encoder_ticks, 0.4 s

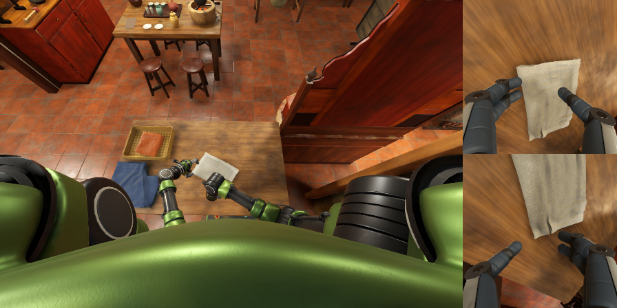R joints -59 -5 90 18 -82 95, 272 64 890, 31 -22 -92, 73 -57 38, 57, tips 0 -38 146, 12 36 147, -12 36 147. L joints 25 -19 94 64 -58 89, 407 235 890, 28 -19 -94, 74 -58 34, 57, tips 0 38 145, 12 -37 147, -12 -36 146. Torso joints 827. Base. Head 0 66. Camera 91 1 1810, 41 0 -91, 0 -100 0
1372,1991,3070,2248,1111,3127,57,0,-38,146,12,36,147,-12,36,147,2333,1829,3117,2776,1385,3057,57,0,38,145,12,-37,147,-12,-36,146,827,0,0,2048,2048,2797

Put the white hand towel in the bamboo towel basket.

1410,2005,3077,2301,1160,3249,57,0,-38,146,12,37,147,-12,36,147,2229,1908,3101,2678,1296,3107,57,0,38,145,12,-36,147,-12,-37,146,827,0,0,2048,2049,2797
